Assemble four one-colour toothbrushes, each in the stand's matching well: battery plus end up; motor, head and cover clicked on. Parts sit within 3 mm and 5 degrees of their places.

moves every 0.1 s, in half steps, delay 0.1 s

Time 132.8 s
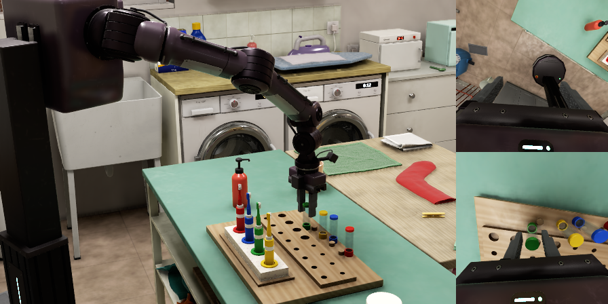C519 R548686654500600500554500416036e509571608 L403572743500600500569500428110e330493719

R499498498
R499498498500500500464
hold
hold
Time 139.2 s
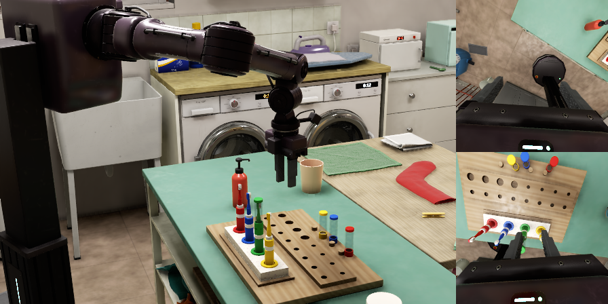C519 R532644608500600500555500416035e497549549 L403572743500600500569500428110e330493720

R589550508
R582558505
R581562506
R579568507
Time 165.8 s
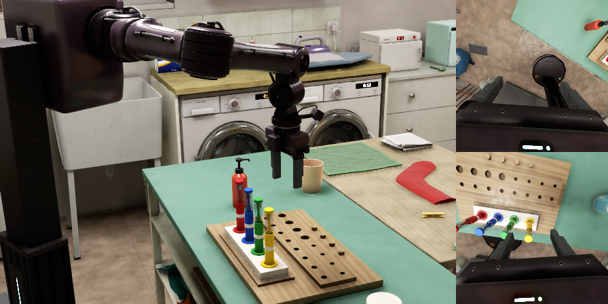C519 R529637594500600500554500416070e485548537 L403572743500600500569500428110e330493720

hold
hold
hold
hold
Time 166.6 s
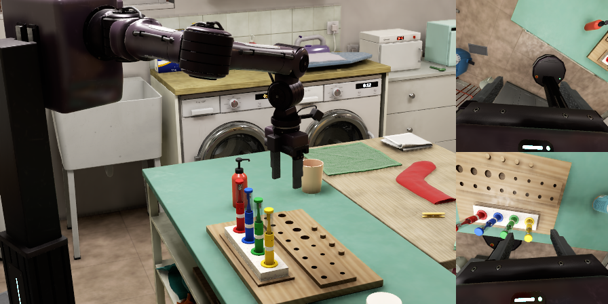C519 R528637593500600500554500416070e485548537 L403572743500600500569500428110e330493720

hold
hold
hold
hold
hold
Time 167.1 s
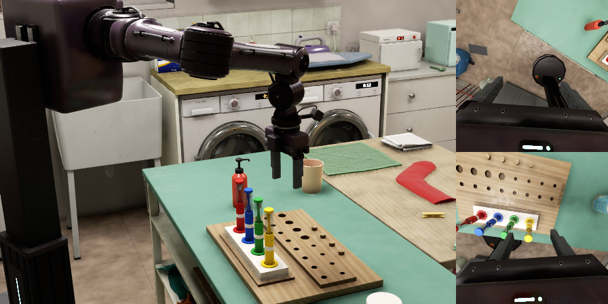C519 R529637594500600500554500416070e485548537 L403572743500600500569500428110e330493720

done
